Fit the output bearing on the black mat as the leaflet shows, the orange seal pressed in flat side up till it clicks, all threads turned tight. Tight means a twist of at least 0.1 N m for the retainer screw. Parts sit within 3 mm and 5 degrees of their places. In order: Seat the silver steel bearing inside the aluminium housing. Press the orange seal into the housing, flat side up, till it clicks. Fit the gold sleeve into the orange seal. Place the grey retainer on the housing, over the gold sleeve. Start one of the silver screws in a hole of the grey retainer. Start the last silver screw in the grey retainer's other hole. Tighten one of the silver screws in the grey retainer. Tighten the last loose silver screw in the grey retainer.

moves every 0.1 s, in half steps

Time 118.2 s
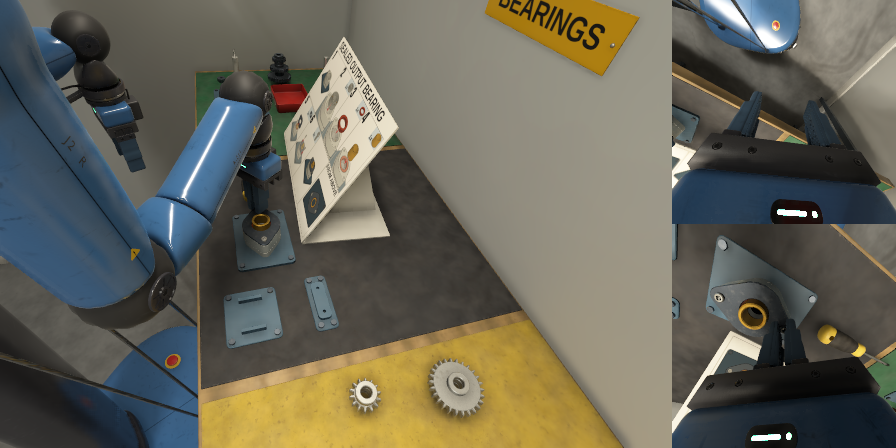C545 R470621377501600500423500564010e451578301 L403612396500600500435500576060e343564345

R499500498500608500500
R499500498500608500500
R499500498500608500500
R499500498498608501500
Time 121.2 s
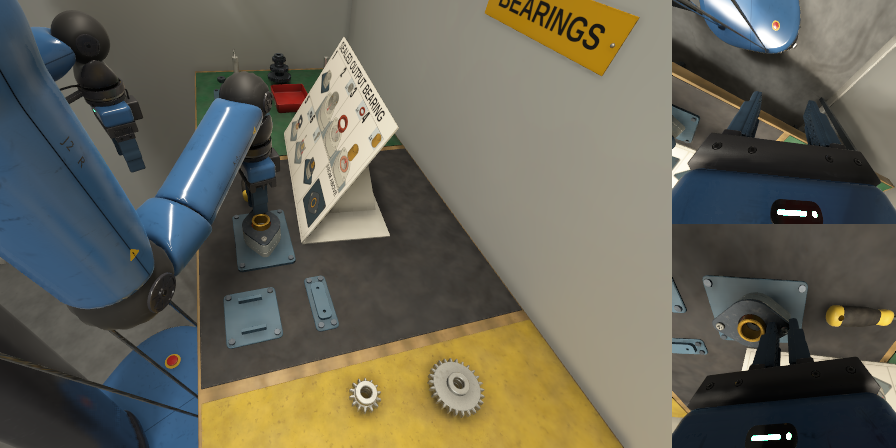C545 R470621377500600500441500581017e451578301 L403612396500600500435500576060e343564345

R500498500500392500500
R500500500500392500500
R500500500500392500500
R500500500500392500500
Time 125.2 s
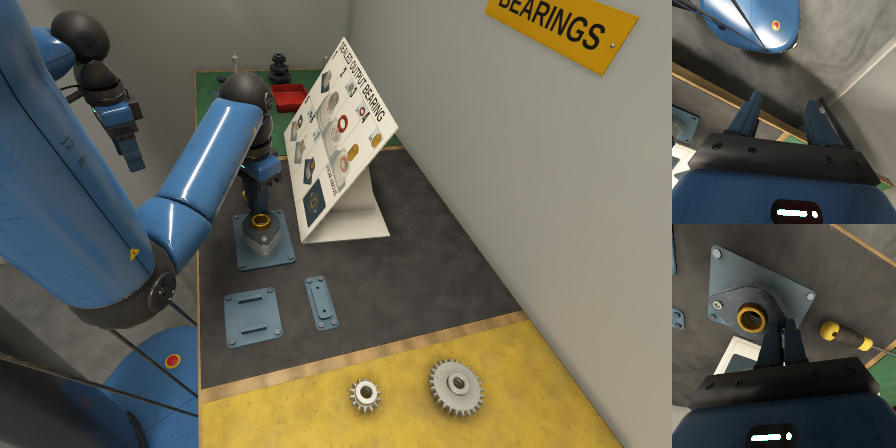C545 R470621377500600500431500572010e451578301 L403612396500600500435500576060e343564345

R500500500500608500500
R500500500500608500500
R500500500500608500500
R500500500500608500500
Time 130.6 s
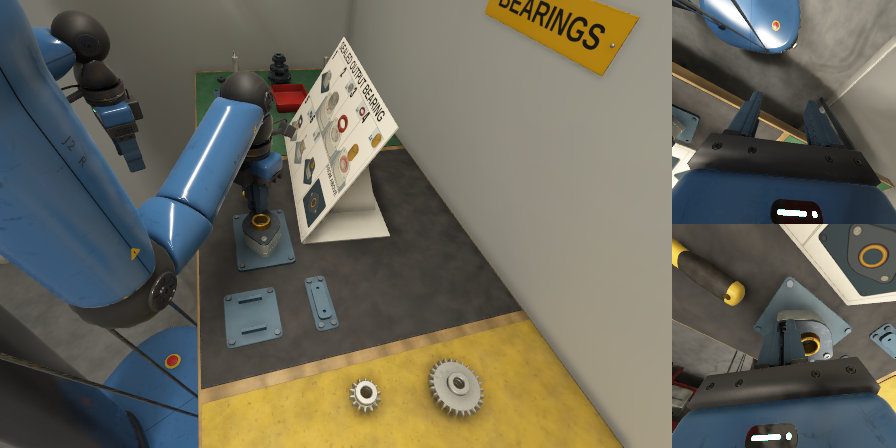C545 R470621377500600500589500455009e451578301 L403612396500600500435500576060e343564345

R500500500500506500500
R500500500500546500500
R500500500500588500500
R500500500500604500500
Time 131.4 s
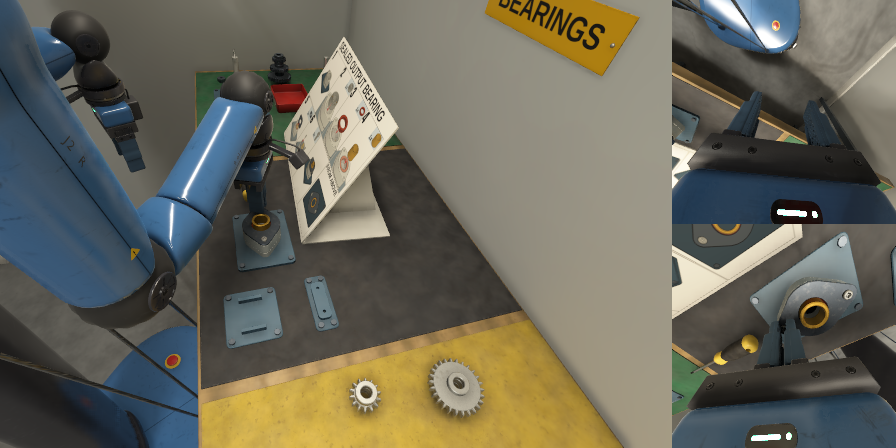C545 R470621377500600500482500402009e451578301 L403612396500600500435500576060e343564345

R500500500500608500500
R500500500500608500500
R500500500500608500500
R500500500500608500500
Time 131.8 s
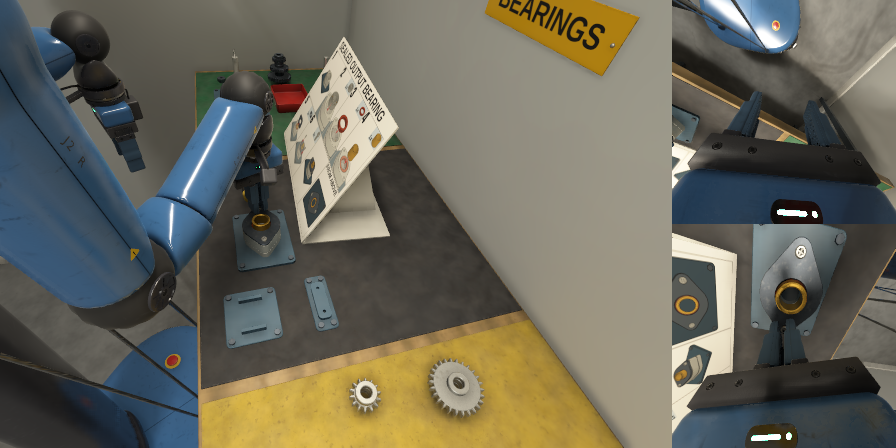C545 R470621377500600500415500447009e451578301 L403612396500600500435500576060e343564345

R500500500500608500500
R500500500500608500500
R500500500500608500500
R500500500500608500500
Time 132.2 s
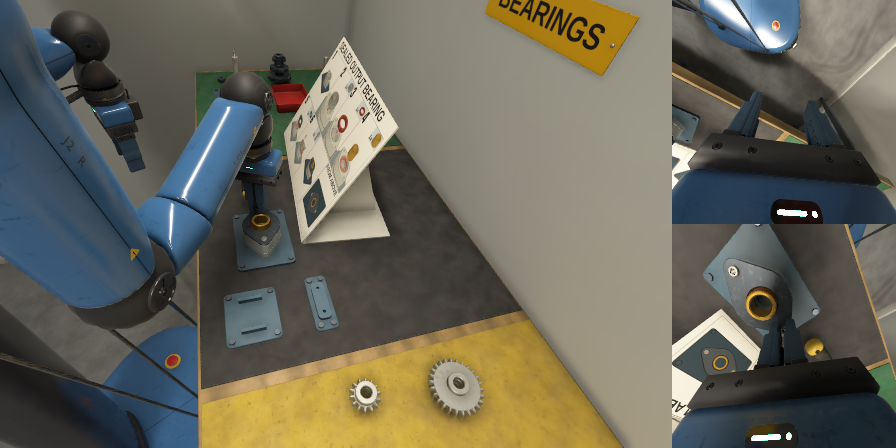C545 R470621377500600500404500528009e451578301 L403612396500600500435500576060e343564345

R500500500500608500500
R500500500500608500500
R500500500500608500500
R500500500500608500500
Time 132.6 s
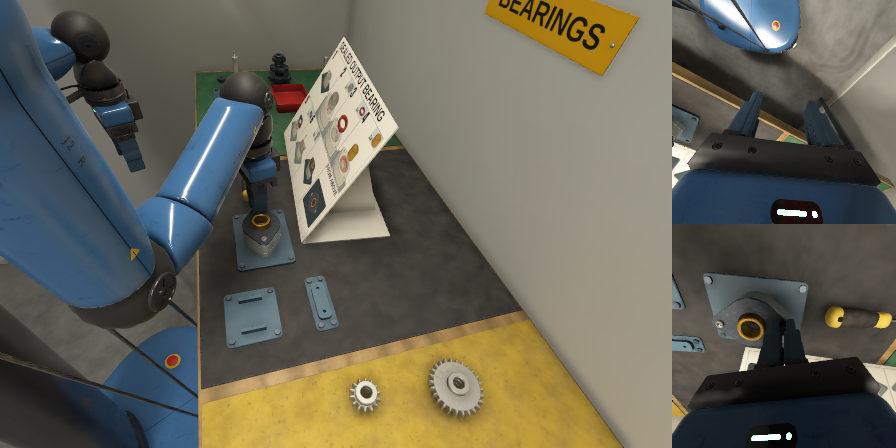C545 R470621377500600500456500590009e451578301 L403612396500600500435500576060e343564345

R500500500500608500500
R500500500500608500500
R500500500500608500500
R500500500500608500500
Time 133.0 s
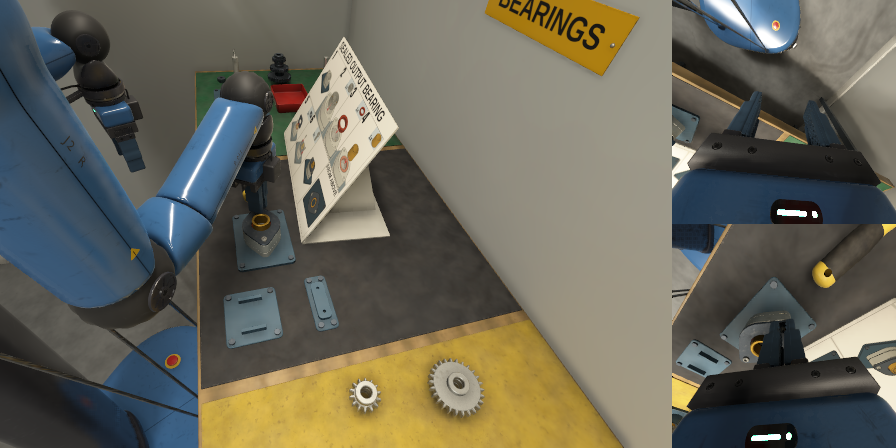C545 R470621377500600500537500593009e451578301 L403612396500600500435500576060e343564345

R500500500500608500500
R500500500500608500500
R500500500500608500500
R500500500500608500500
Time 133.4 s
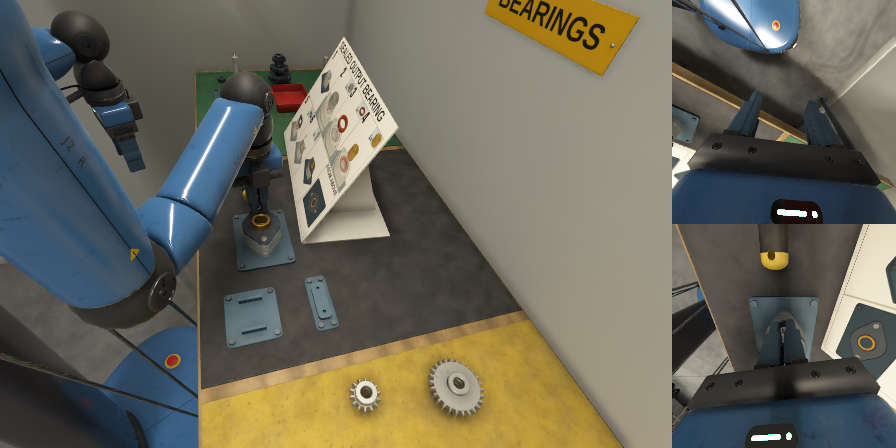C545 R470621377500600500594500535009e451578301 L403612396500600500435500576060e343564345

R500500500500600500510
R500500500500562500508
hold
hold
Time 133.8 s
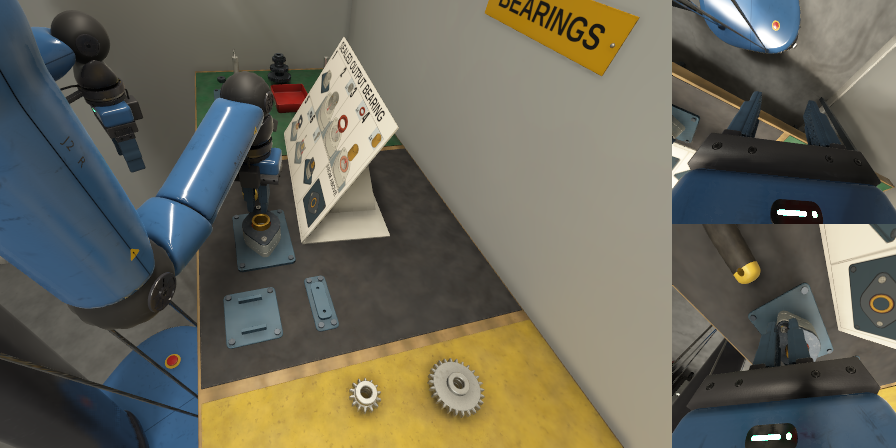C545 R470621377500600500600500498019e451578301 L403612396500600500435500576060e343564345

R500500500500500500500
hold
hold
hold
R499496498500450500500
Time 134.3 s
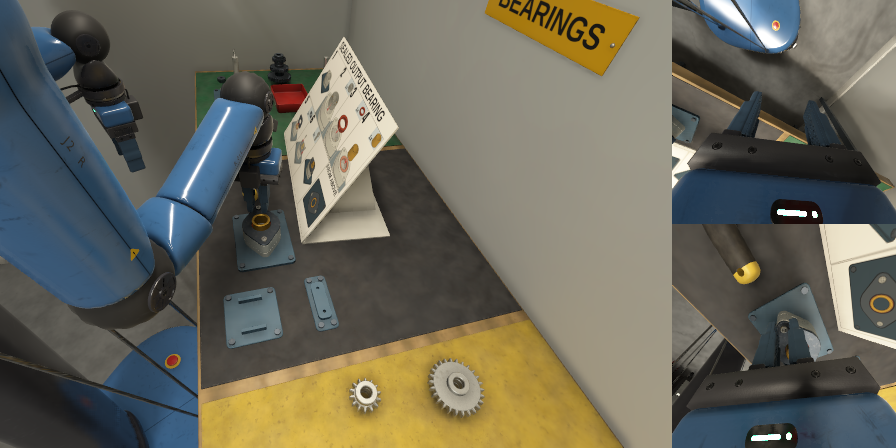C545 R470621377500600500600500503017e451578301 L403612396500600500435500576060e343564345

R499494498500400500500
R500494500500386500500
R500494500500384500483
R500496500500384500500
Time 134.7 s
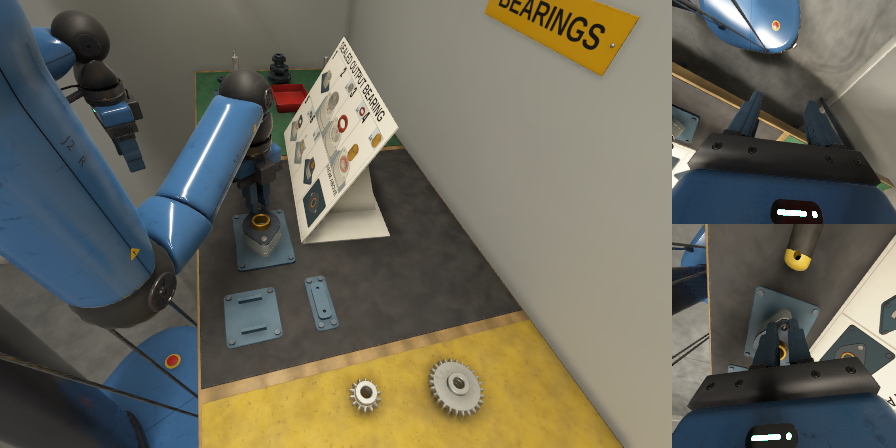C545 R470620377500600500561500579017e451578301 L403612396500600500435500576060e343564345

R500498500500386500500
R500498500500386500500
R500498500500384500500
R500500500500384500500
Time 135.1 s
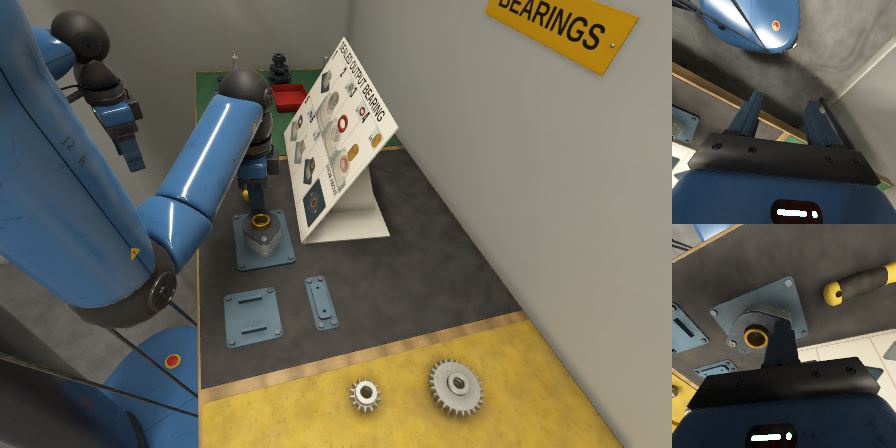C545 R470620377500600500477500597000e451578301 L403612396500600500435500576060e343564345

R500500500500386500500
R500500500500386500500
R500500500500386500500
R500500500500386500500
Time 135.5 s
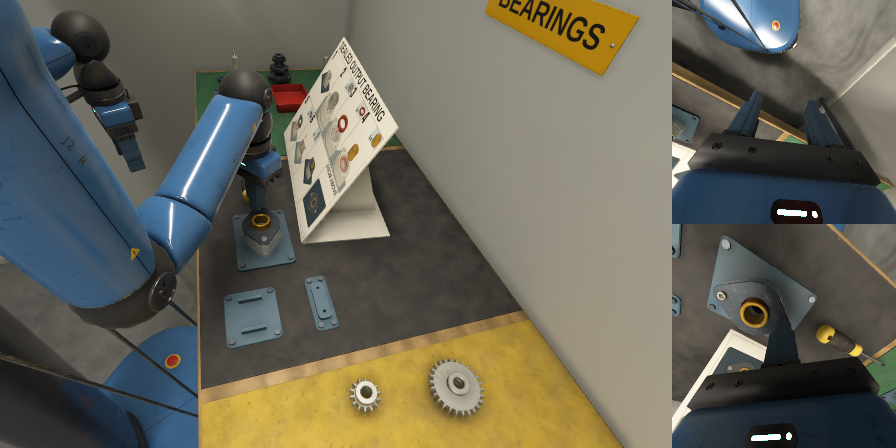C545 R470620377500600500410500544000e451578301 L403612396500600500435500576060e343564345

R500500500500386500500
R500500500500386500500
R500500500500386500500
R500498500500386500500
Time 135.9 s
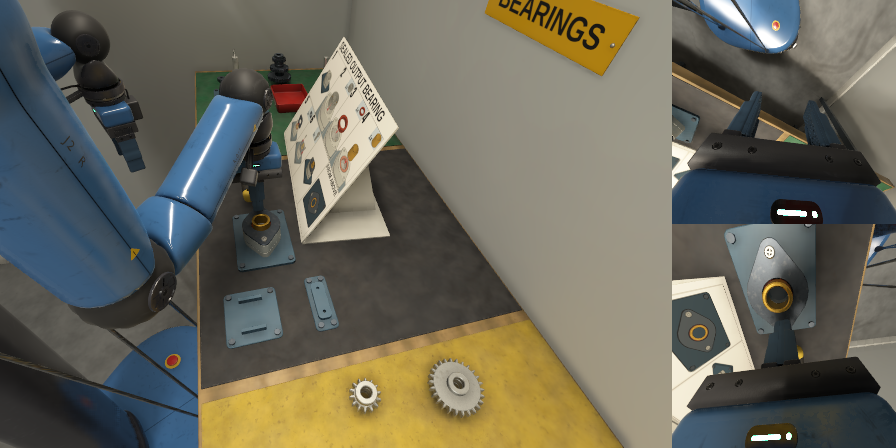C545 R470620377500600500409500459000e451578301 L403612396500600500435500576060e343564345

R500498500500386500500
R500500500500386500500
R500500500500386500500
R500500500500386500500
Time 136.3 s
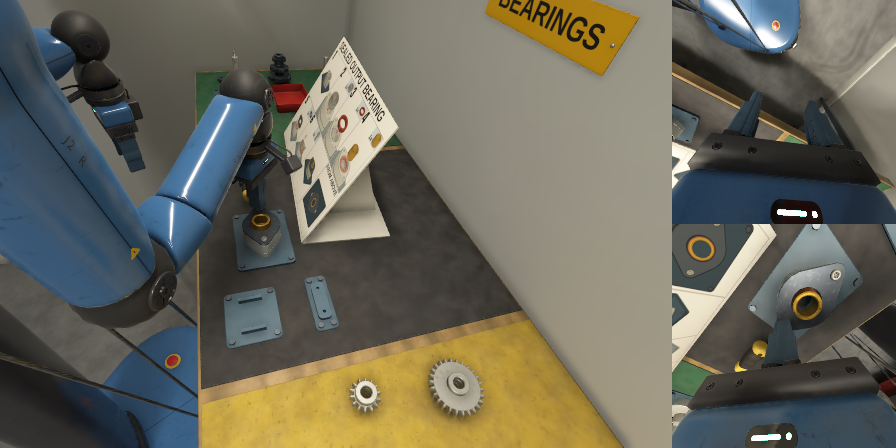C545 R470620377500600500473500404000e451578301 L403612396500600500435500576060e343564345

R500500500500386500500
R500500500502384499500
R500498500502384499500
R500498500500386500500
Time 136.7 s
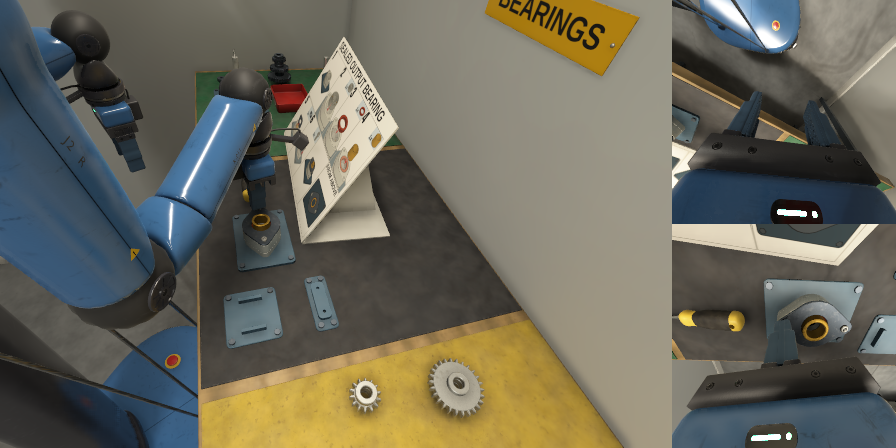C545 R470620377500600500558500419000e451578301 L403612396500600500435500576060e343564345

R500502500500394500500
R500510500500434500500
R500516500
R500520500
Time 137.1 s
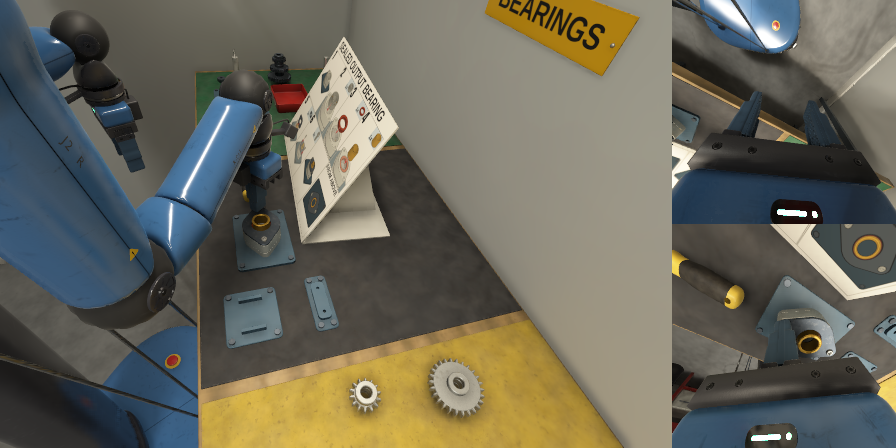C545 R470621377500600501585500448000e451577301 L403612396500600500435500576060e343564345

R500528500
hold
R500530500
hold
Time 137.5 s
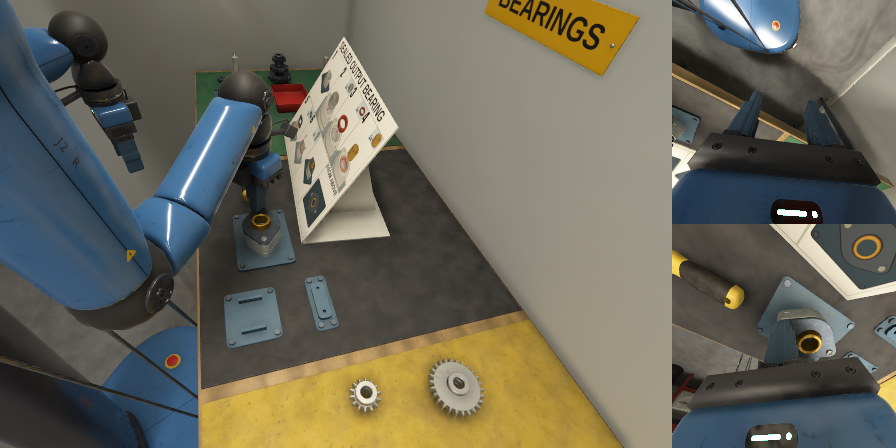C545 R470621377501600501585500448000e451577301 L402612396500600500435500576060e343564345

hold
R500534497
R500538494498508501500
R500540494498550501500
R500540494497594503500
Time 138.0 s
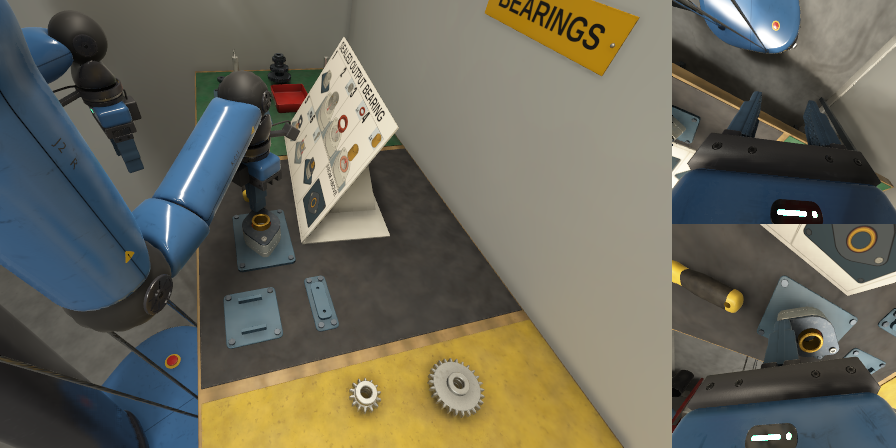C545 R470621377501600502576500435000e451578301 L402612396500600500435500576060e343564345

R500540494497612503500
R500540494497616503500
R500540494497618503500
R500540494497618503500
